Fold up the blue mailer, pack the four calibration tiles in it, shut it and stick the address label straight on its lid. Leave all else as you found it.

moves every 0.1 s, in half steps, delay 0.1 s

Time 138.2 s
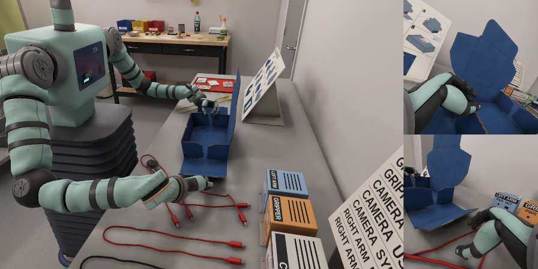C530 R500626391497581559596486524048t512509604i518569606m503570605e408601363 L513612491489524404402512514011t513472604i518449605m503449605e429610567

hold
hold
Lt492506500m498491503
hold
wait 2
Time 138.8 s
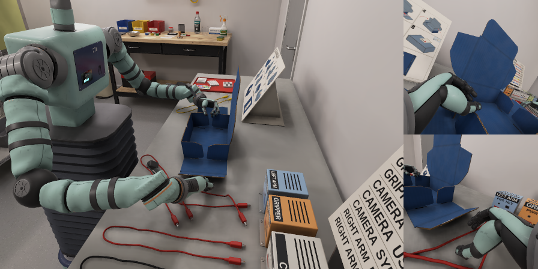C530 R500626391497581559596486524048t512509604i518569606m503570605e408601363 L513613491490524404402512514011t513473605i518449605m503449605e429610567

R506500502
Lm497493502
hold
R503500503 Lt492506499
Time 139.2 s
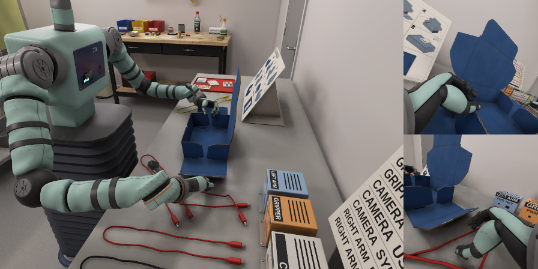C530 R501626391497581559596486524048t512509604i518569606m503570605e409601364 L513613491490524404402512514011t513473605i518449605m504448606e429610567

hold
R503500503
R505498522499502492500e493518518 L503516500m498493501
R510498549501502480500 L501520498
R511496563502502476500 L500522500499500502500
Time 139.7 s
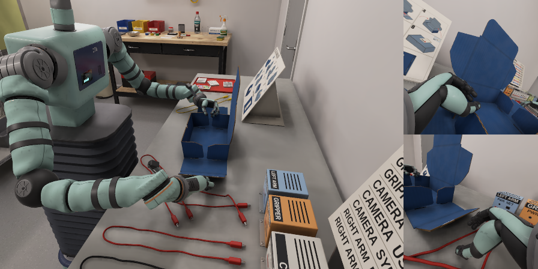C530 R501626393500581558596483523048t512509604i518569606m503570605e408602365 L513613491489524404402512514010t513472604i518449605m503449605e429610566

R511496566503500474500 L502524501t491508501
R511496563502500463500 L502524501m497491502
R509496559500502449500i500501500 Lt490511502
R509494553498506445500 Lt490512501m497490503
